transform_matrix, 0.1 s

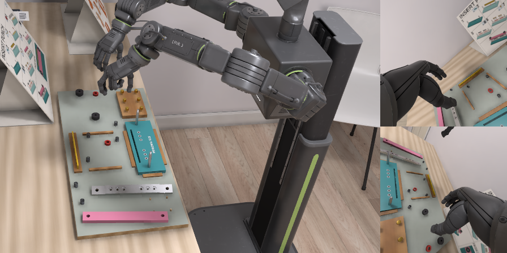R 539 -202 205, 0 0 -100, 77 64 0, 55, tips 13 5 104, 18 73 105, 3 73 105, -10 73 102, -23 79 90. L 566 43 286, -1 0 -100, -100 0 1, 54, tips 13 -5 105, 20 -70 105, 5 -73 105, -8 -34 56, -18 -33 50. Base. Camera 827 1305 1208, -29 -73 -62, -96 26 14
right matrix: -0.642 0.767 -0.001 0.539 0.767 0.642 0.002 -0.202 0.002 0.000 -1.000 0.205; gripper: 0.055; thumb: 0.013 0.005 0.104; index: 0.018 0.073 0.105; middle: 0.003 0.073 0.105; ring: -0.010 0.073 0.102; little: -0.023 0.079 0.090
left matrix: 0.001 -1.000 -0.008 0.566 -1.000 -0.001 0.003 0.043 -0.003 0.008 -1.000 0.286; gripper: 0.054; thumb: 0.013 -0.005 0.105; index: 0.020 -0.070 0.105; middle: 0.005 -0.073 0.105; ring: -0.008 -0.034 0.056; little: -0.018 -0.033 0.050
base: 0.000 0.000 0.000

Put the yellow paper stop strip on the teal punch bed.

right matrix: -0.642 0.767 -0.002 0.539 0.767 0.642 0.002 -0.202 0.003 0.000 -1.000 0.205; gripper: 0.035; thumb: 0.013 0.015 0.104; index: 0.018 0.064 0.105; middle: 0.003 0.065 0.105; ring: -0.010 0.065 0.102; little: -0.023 0.067 0.092
left matrix: 0.001 -1.000 -0.001 0.599 -1.000 -0.001 0.001 0.029 -0.001 0.001 -1.000 0.221; gripper: 0.034; thumb: 0.013 -0.017 0.105; index: 0.020 -0.058 0.105; middle: 0.005 -0.061 0.105; ring: -0.008 -0.034 0.055; little: -0.018 -0.032 0.050
